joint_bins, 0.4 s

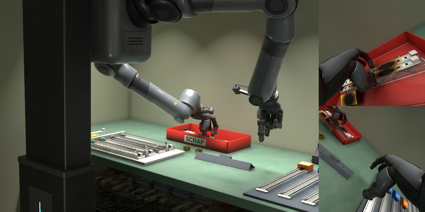R joints 50 92 -100 116 3 -22 93, 481 -324 993, -1 0 -100, 99 16 -1, 46, tips 17 4 122, 27 89 124, 6 44 75, -13 40 66. L joints 47 12 -75 43 0 -40 97, 698 46 886, 18 -3 -98, -97 -16 -17, 6, tips 18 -31 108, 25 -62 109, 6 -45 65, -13 -42 58. Torso joints 856. Base. Camera -889 -1035 1331, 75 64 -16, 65 -76 2

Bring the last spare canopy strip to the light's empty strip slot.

128 128 128 128 128 128 128 123 128 128 128 128 128 128 128 128 128 128 128 128 128 128 128 128 128 128 128 33 128 130 128 129 125 128 128 128 134 128 129 133 128 128 128 128
